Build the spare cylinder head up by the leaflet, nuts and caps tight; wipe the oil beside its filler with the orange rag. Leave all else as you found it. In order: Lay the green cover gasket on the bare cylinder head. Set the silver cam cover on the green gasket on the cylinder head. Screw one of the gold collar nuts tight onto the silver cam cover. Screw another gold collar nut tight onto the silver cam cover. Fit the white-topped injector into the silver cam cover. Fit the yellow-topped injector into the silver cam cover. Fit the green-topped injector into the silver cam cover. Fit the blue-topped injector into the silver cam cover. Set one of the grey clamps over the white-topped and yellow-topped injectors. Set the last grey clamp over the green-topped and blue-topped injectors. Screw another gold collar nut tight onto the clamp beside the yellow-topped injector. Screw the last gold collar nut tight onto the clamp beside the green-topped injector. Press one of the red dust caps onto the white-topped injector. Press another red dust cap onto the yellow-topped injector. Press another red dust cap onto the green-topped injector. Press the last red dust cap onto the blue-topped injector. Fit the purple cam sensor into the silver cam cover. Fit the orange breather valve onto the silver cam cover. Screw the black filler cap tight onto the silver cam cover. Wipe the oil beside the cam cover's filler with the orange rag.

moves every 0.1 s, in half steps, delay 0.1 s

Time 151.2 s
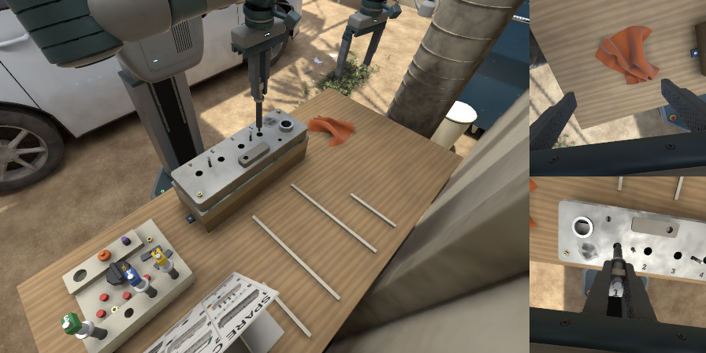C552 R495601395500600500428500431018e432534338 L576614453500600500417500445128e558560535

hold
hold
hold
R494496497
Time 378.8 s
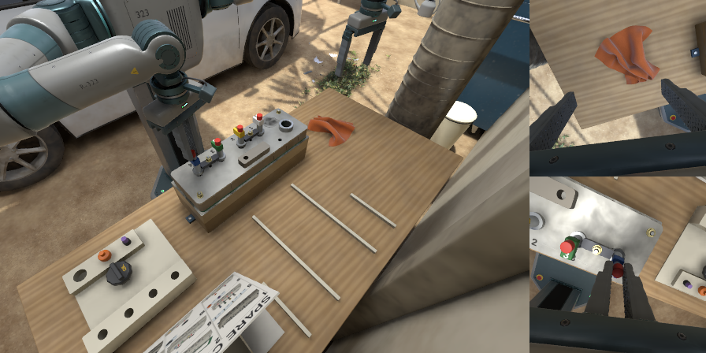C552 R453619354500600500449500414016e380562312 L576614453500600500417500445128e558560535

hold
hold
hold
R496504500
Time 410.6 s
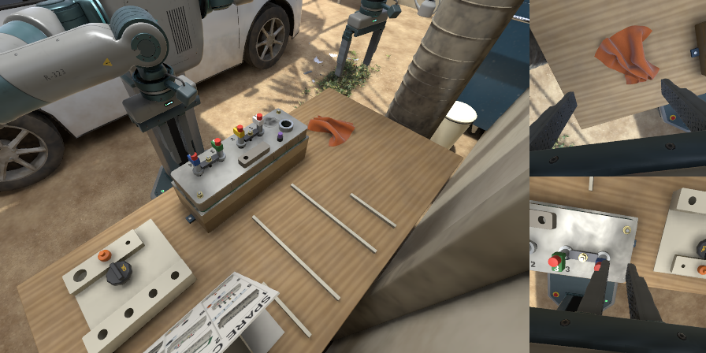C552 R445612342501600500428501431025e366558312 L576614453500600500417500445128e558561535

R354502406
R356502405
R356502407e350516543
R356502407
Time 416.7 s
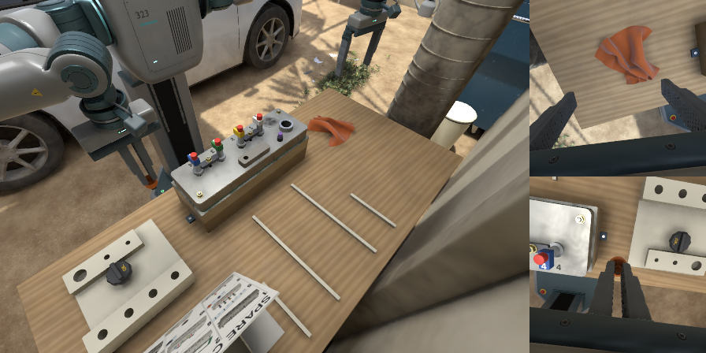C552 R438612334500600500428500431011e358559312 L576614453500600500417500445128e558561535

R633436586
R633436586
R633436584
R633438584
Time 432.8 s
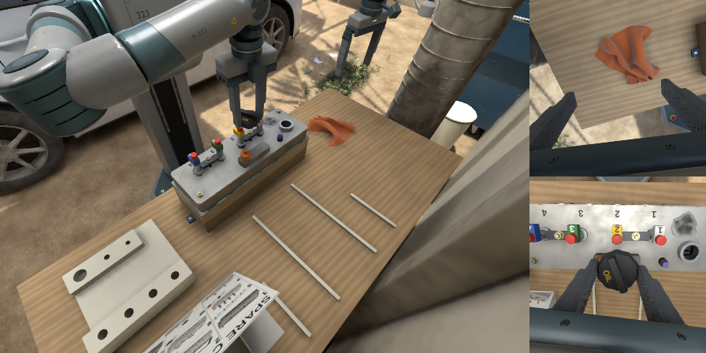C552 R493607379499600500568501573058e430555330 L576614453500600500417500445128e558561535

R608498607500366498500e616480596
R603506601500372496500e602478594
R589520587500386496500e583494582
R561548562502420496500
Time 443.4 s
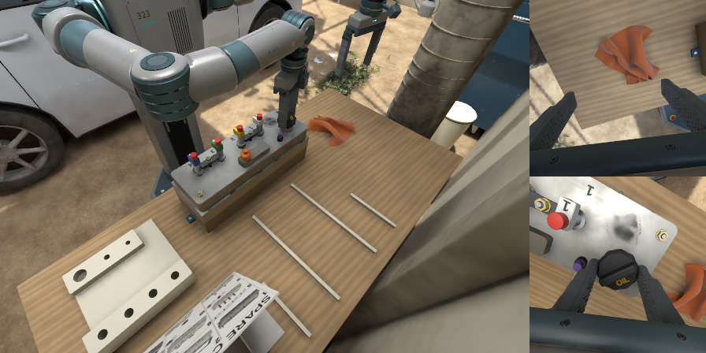C552 R517631402500600498558501582058e452565349 L576614453500600500417500445128e558561535

R498498502500634498500
R498498502500636498500e502496502
R498498502500638498500
R498498502498638500500
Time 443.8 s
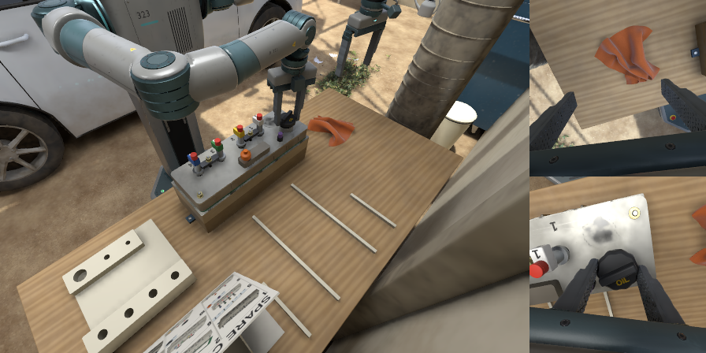C552 R517631402499600499598501521058e452565349 L576614453500600500417500445128e558561535

R498498502498638500500
R498498502498638500500e502498502
R498498502498638500500
R500498502498638500500
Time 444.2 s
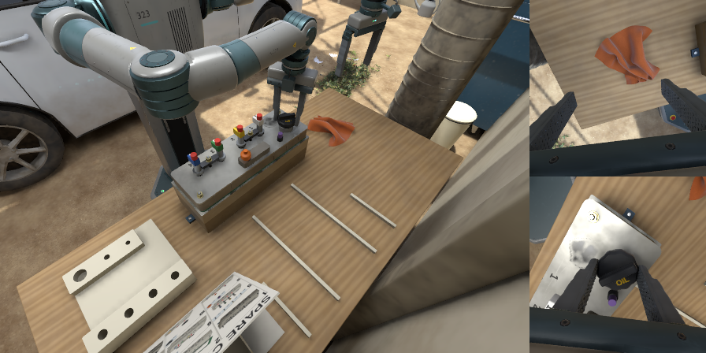C552 R517631402498600500585501447058e452565349 L576614453500600500417500445128e558560535

R500498502498638500500e504494504
R500498502498638500500
R500498502498638500500
R500498502498638500500e502492502
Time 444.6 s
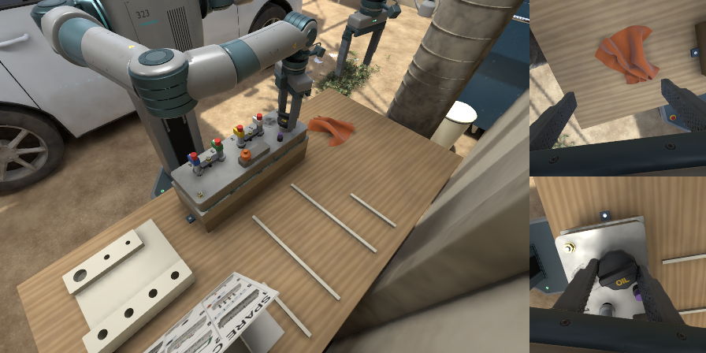C552 R517631402498600501524502403058e452564349 L576614453500600500417500445128e558561535

R500498502498638500500
R498498500498638500500
R498498500498638500500
R498498500498638502500e504488504
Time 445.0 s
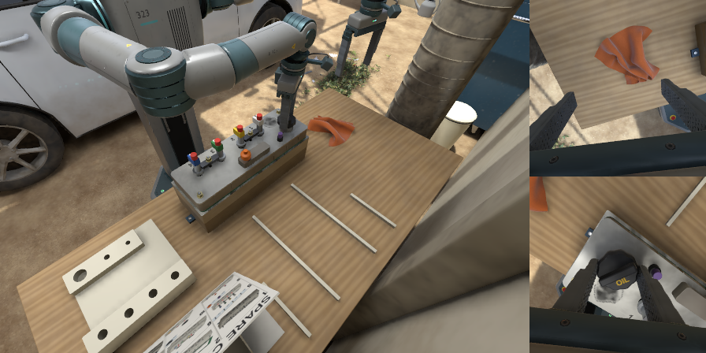C552 R517631403499600502450502413058e451563348 L576614453500600500417500445128e558561535

R498498500498638502500
R498498500498638502500
R498498500498638502500
R498498500498638502500e507488509
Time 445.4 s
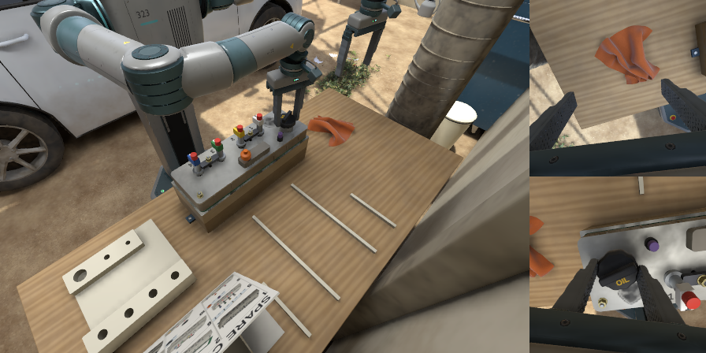C552 R517631403501600502404502473058e450561347 L576614453500600500417500445128e558560535

R498498500498614502500
R498498500500572502500
R498498500500534502500
hold
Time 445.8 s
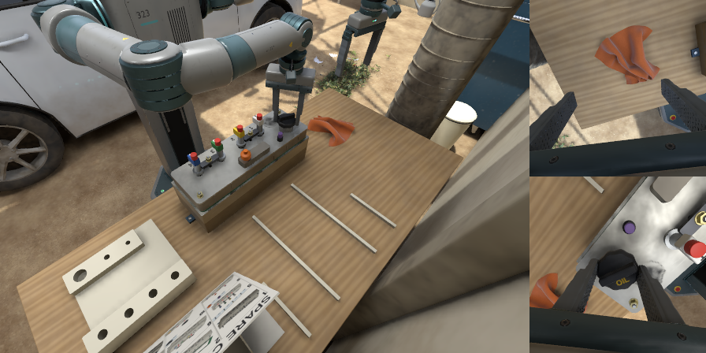C552 R517631403502600501405502531058e450560347 L576614453500600500417500445128e558561535

hold
hold
R498498500500500502512
hold
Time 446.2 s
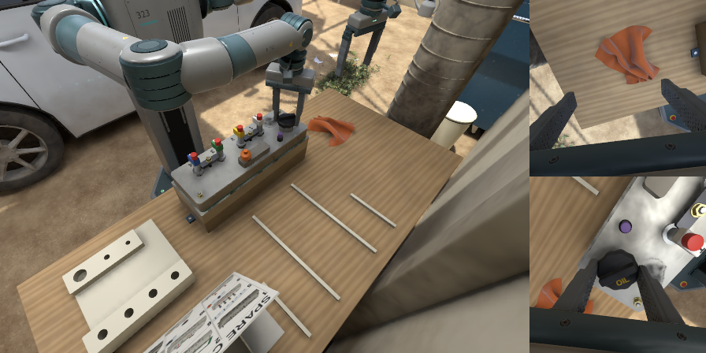C552 R517631403502600501406501533060e451560348 L576614453500600500417500445128e558561535

R496498502
hold
R494498501500492500500
R496498500500456500500
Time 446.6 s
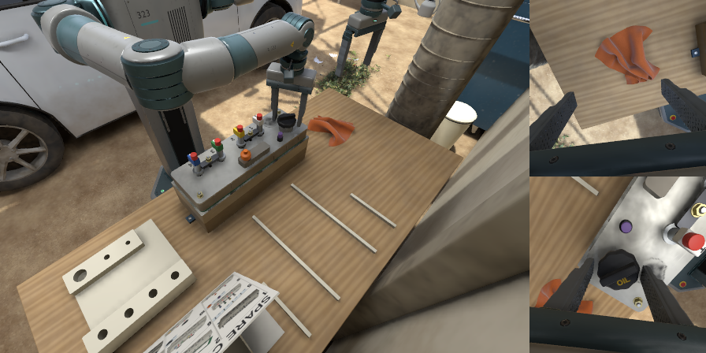C552 R517631403501600501406501533070e451560348 L576614453500600500417500445128e558561535

R496498500500414500500e505508505
R498498500500382500500
R498498500502368500500
R498498500502364500500e504514502
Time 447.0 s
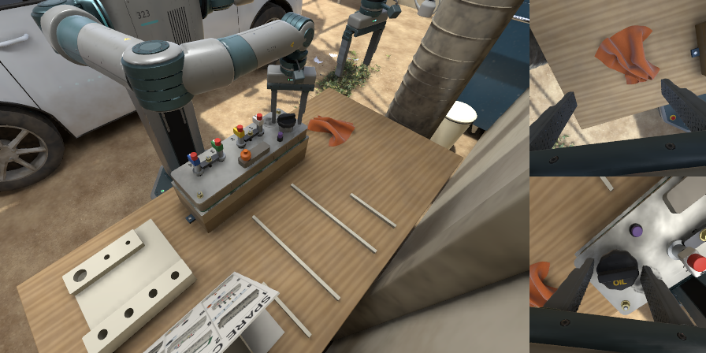C552 R517631403501600501401501488070e451561348 L576614453500600500417500445128e558561535

R496498500500362500500
R496498500500362498500
R498498502500362500500
R498498500500362500500e504508504
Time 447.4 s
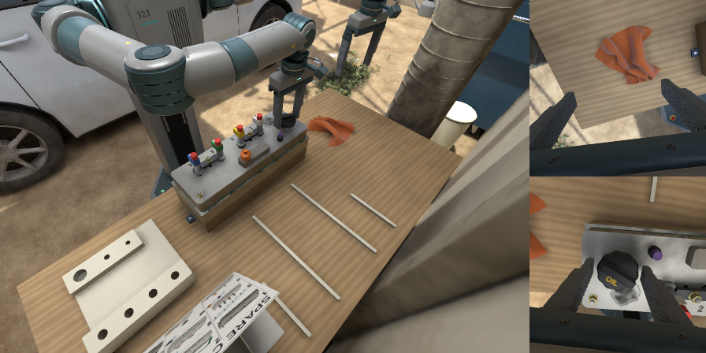C552 R517631403500600502437501422070e451563348 L576614453500600500417500445128e558560535

R498498500500362500500
R496498500500362500500
R496498500500362500500e507506507
R498498500500362500500
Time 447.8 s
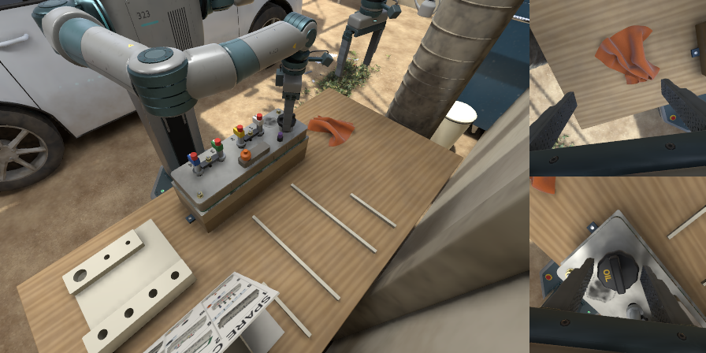C552 R517631403498600501509501400070e452564349 L576614453500600500417500445128e558561535

R498498500500362500500
R498498502502362500500
R498498502502362500500e504504504
R498498500502362498500
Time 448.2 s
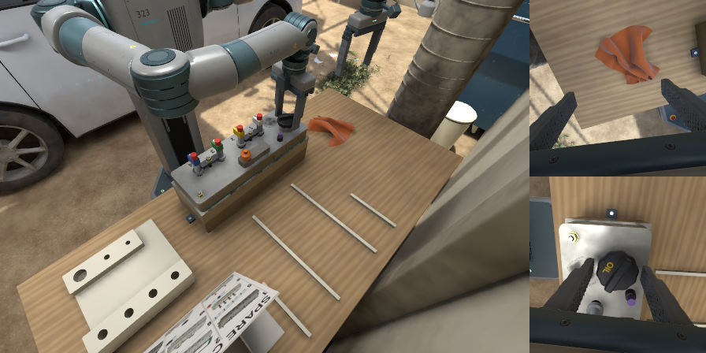C552 R517631403498600500576501436070e452565349 L576614453500600500417500445128e558560535

R496498500500362498500
R496496500500362498500
R496498500500362500500e502500502
R498498500500362500500
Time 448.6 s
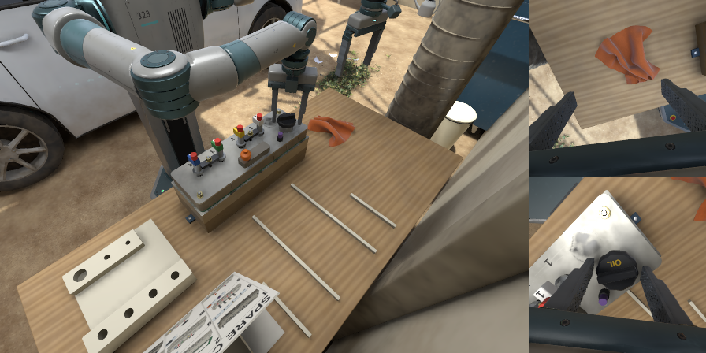C552 R517631403499600499600501508070e452566349 L576614453500600500417500445128e558561535

R498498502500362500500
R498498502500362498500
R496498502502370500500
R496498500502406500500
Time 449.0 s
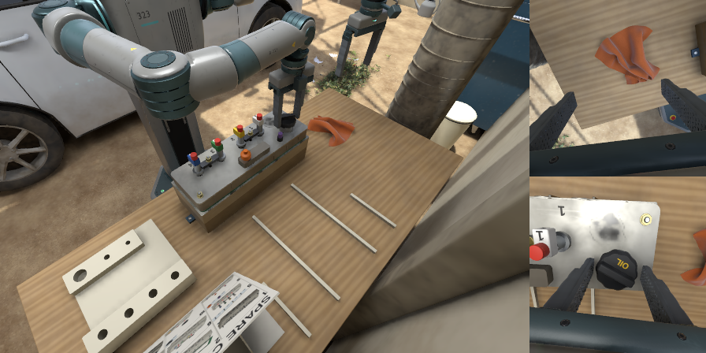C552 R517631403500600499566501575070e452566349 L576614453500600500417500445128e558561535

R496498500500446500500
hold
hold
hold
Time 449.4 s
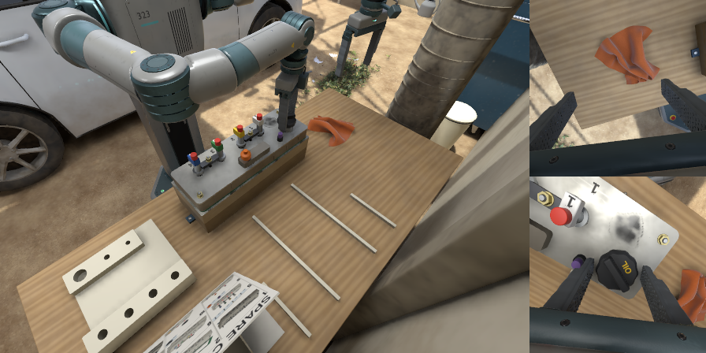C552 R517631403500600499538501592070e452567349 L576614453500600500417500445128e558561535

R498498500500502500460
R498498500500502500460
R498498500500500500460
R498498502502500500490
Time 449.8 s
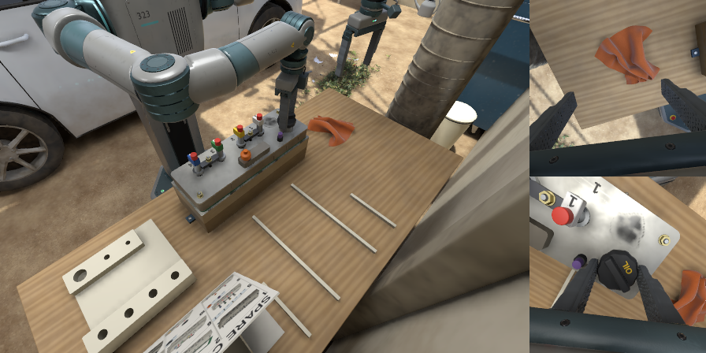C552 R517631402500600498539501592058e452567349 L576614453500600500417500445128e558561535

R498498502502508498490
R498498502500544498490e502494502
R498498502500584500500
R498498502500616500500
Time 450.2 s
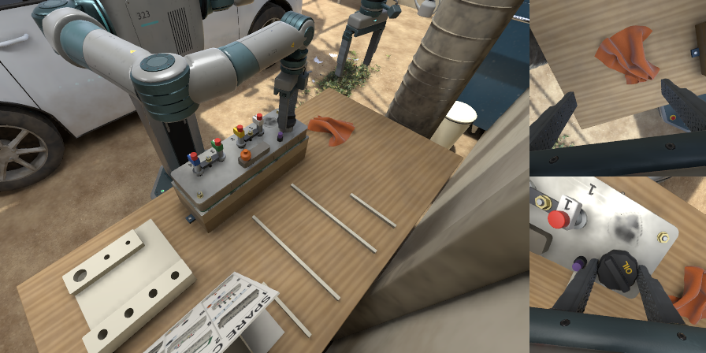C552 R517631402500600499555501583058e452566349 L576614453500600500417500445128e558561535

R498500502500632498500
R498500502500638498500e502498502
R498500502500638500500
R498500502498638500500
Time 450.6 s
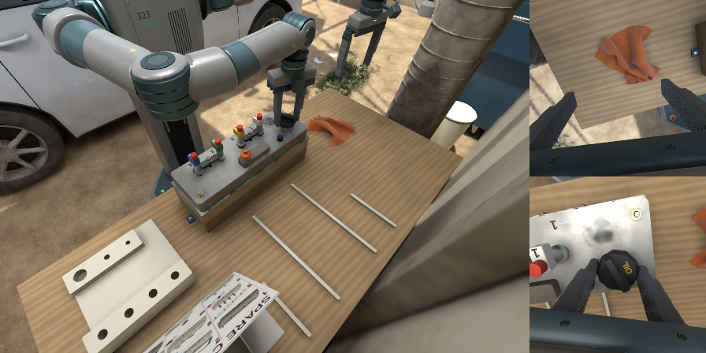C552 R517631402499600499597501524058e452565349 L576614453500600500417500445128e558561535

R498500502498638500500
R498500502498638500500
R498498502498638500500e502496502
R498500502498638500500
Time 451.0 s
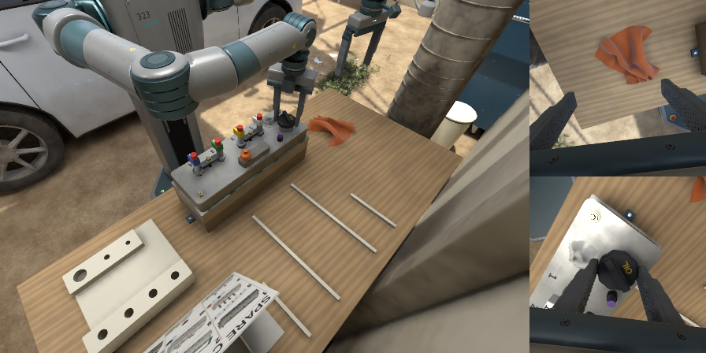C552 R517631402498600500586501449058e452566349 L576614453500600500417500445128e558561535

R498500502498638500500
R498500502498638500500e502494502
R498500502498638500500
R498500502498638500500
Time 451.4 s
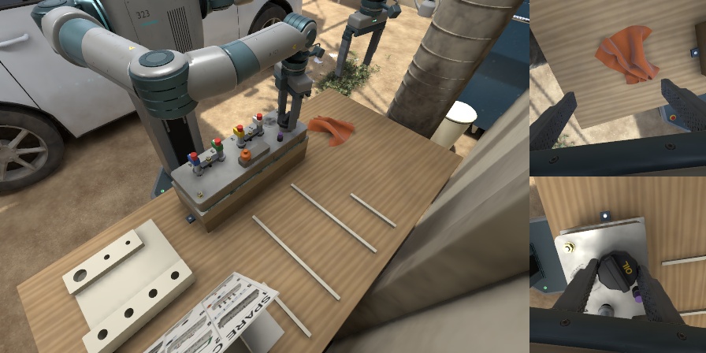C552 R517632403499600501526501403058e452564349 L576614453500600500417500445128e558561535

R498500502498638500500
R498500502498638500500e502494502
R498500502498638502500
R498500502498638502500
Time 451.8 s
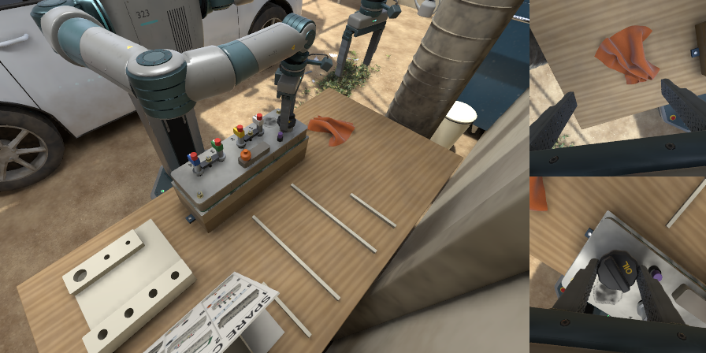C552 R517632403500600502451502413058e451564348 L576614453500600500417500445128e558561535

R498500502498638502500e500488502
R498500502498638502500
R498500502498638502500
R498500502498638502500
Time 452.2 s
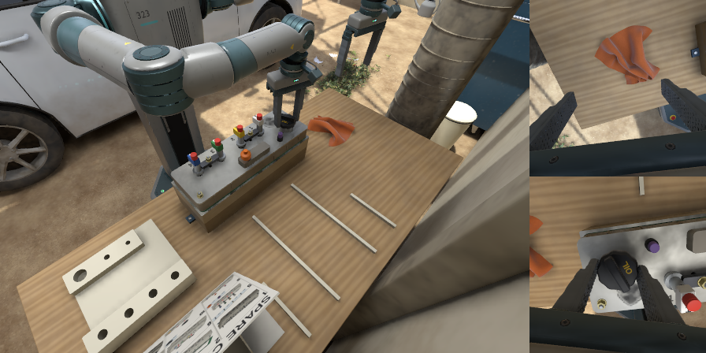C552 R517632403501600502404501472058e451562348 L576614453500600500417500445128e558561535

R498500502500630502500
R498498502500594502500
R498498502500554502500
hold
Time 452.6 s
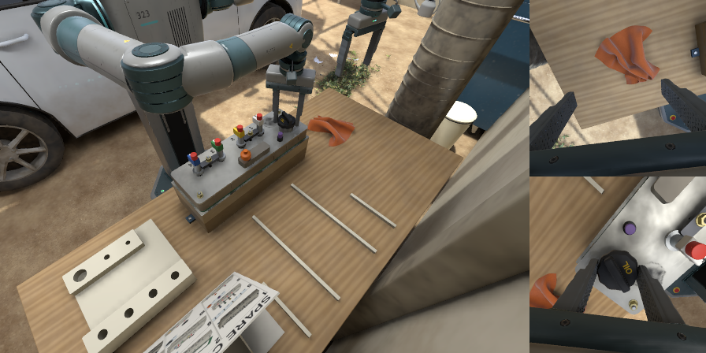C552 R517632402502600501405501530058e451561348 L576614453500600500417500445128e558561535

hold
hold
hold
R498498502502498500512
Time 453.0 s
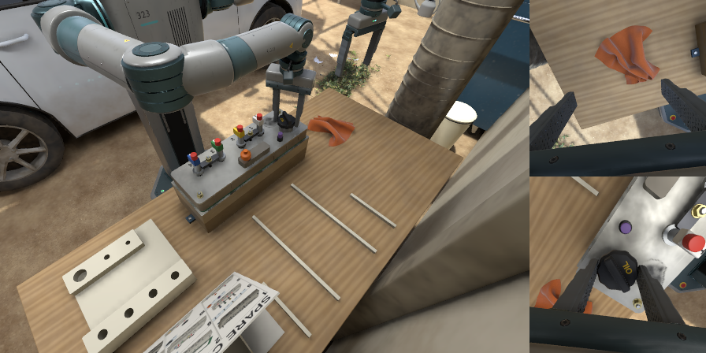C552 R517632402501600501406501533058e451561348 L576614453500600500417500445128e558561535

hold
hold
hold
R496498500500476500500e504494504
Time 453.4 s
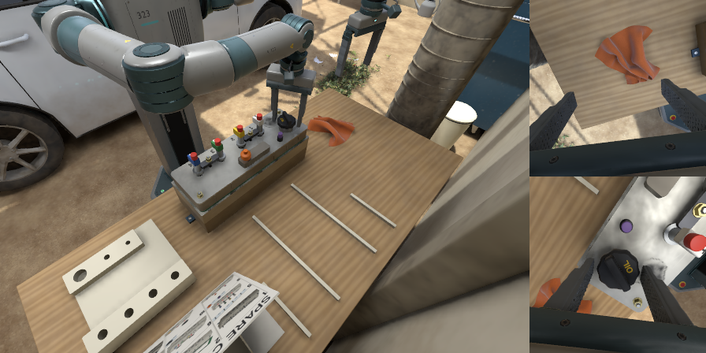C552 R517632403501600501405501532070e451561348 L576614453500600500417500445128e558561535

R496498500500434500500
R496498500500396500500
R496498500500372500500
R498498500500364500500
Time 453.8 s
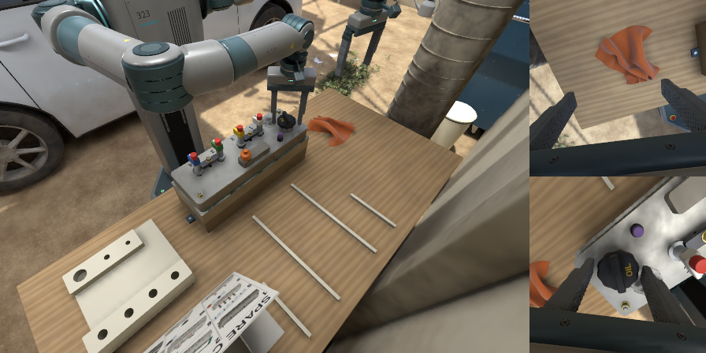C552 R517632403500600502401501487070e451562348 L576614453500600500417500445128e558561535

R498498500500362500500e505514505
R498498500500360500500
R498498500500360500500
R496498502500360500500e504506504
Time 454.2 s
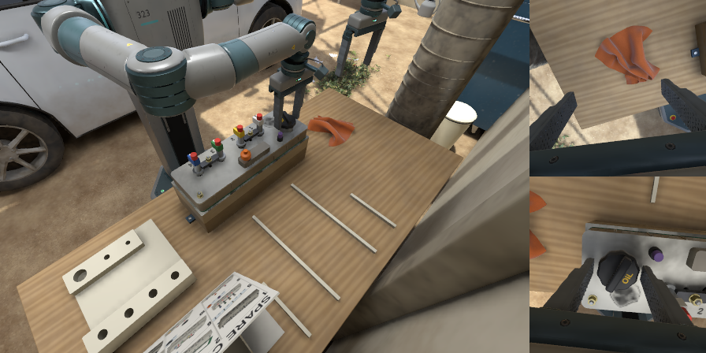C552 R517632403499600502439501421070e451564348 L576614453500600500417500445128e558560535

R496498500500360500500
R496498500500360500500
R498498500500360500500
R498498500502362500500e502506502
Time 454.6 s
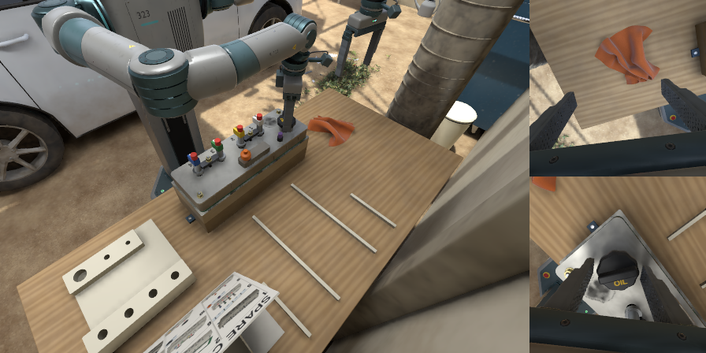C552 R517632403498600501513501401070e452565349 L576614453500600500417500445128e558561535

R498498500502362500500
R496498500502362500500
R496500502500360498500
R498498502500360498500e502506502
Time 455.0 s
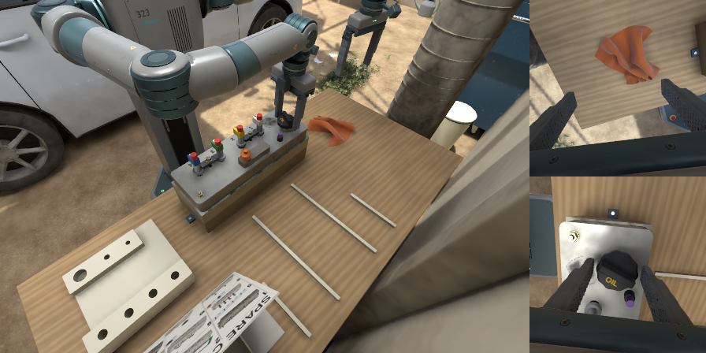C552 R517632403498600500579502438070e452566349 L576614453500600500417500445128e558560535

R498498502500360498500
R498498500500360500500
R496498500500360500500e502500502
R496498500500360500500
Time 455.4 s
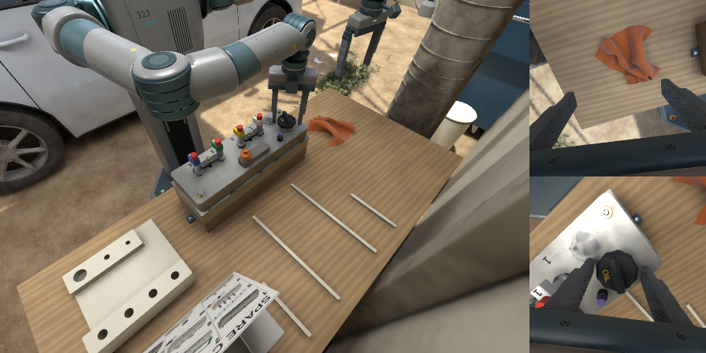C552 R517632403499600499599501512070e452566349 L576614453500600500417500445128e558561535

R496498500502360500500
R498498502502362500500
R498498502502362500500e500504500
R498498500500384498500
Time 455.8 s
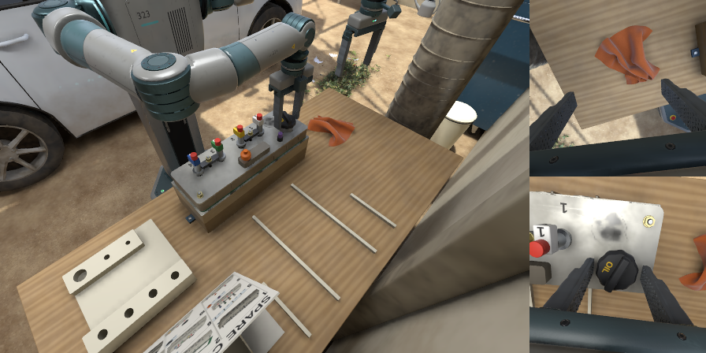C552 R517632403500600499562501579070e452567349 L576614453500600500417500445128e558561535

R496498500500426498500
R496498500
R496498500500488500500
hold
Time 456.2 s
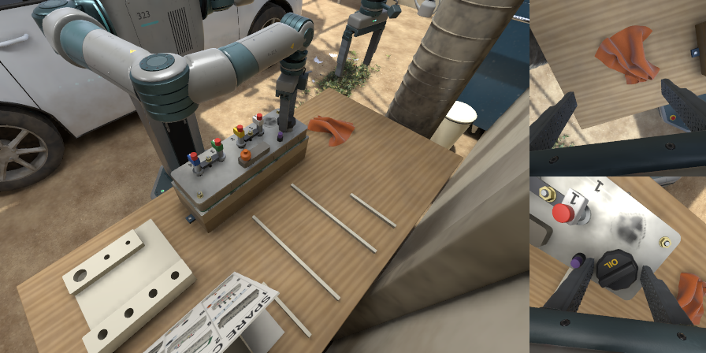C552 R517632403501600499533501594070e452566348 L576614453500600500417500445128e558561535

hold
R498498502500500500460
R498498502500502500460
R498498500500502500460
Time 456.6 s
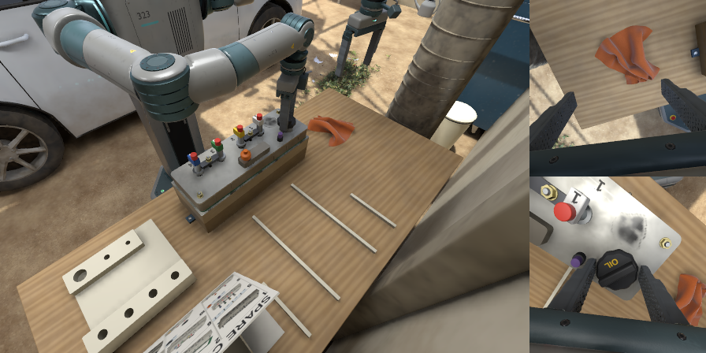C552 R517632402500600499533501594059e452566348 L576614453500600500417500445128e558561535

R498498502500500500490
R498498502500522498490
R498498502500562498490
R498498502500602500500
R498498502500624500500e504496504
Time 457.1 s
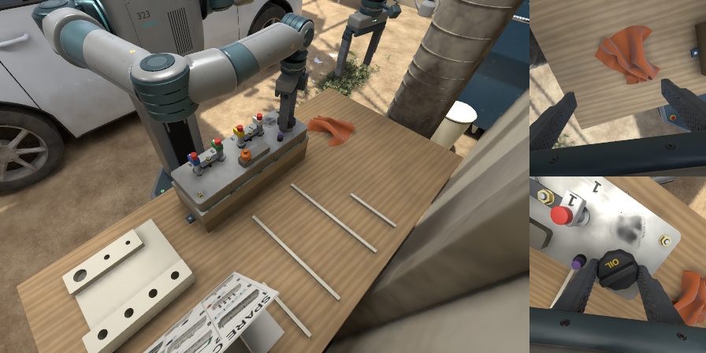C552 R517632402500600499549501587058e452567349 L576614453500600500417500445128e558561535

R498498502500634500500
R498498502500636500500
R498498502498636500500
R498498502498634500500
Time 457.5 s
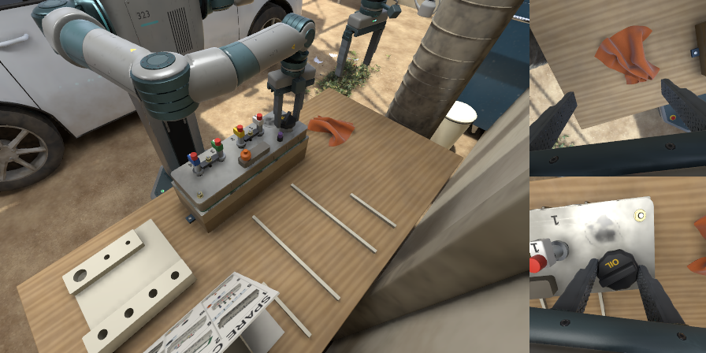C552 R517632402499600499595501531058e452566349 L576614453500600500417500445128e558561535

R498498502498634500500
R498498502498636500500e504494504
R498498502498636500500
R498498502498636500500
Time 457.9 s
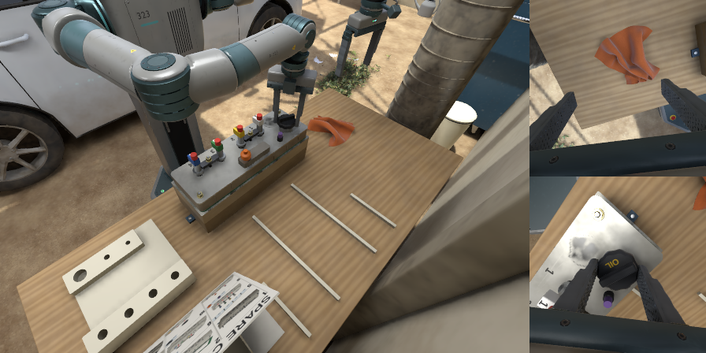C552 R517632402499600500591501458058e452566349 L576614453500600500417500445128e558561535

R498498502500636500500
R498498502500636500500e500498500
R498498502500636500500
R498498502500636500500
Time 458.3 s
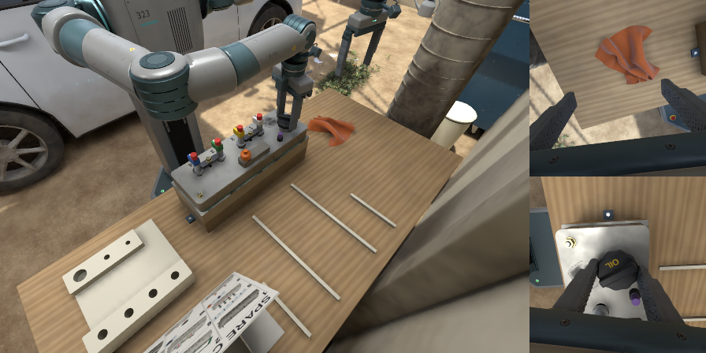C552 R517632402499600501536501407058e452565348 L576614453500600500417500445128e558561535

R498498502498636500500
R498498502500634502500e502496502
R498498502500634502500
R498498502500634502500
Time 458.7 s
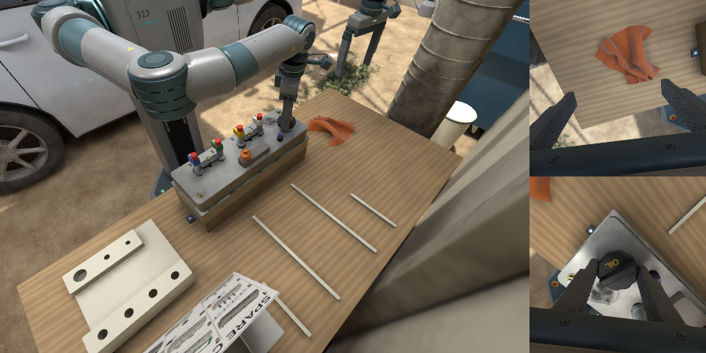C552 R517633403499600502462501407058e451565348 L576614453500600500417500445128e558561535

R498498502498614502500
R498498500500572502500
R498498500500534502500
hold
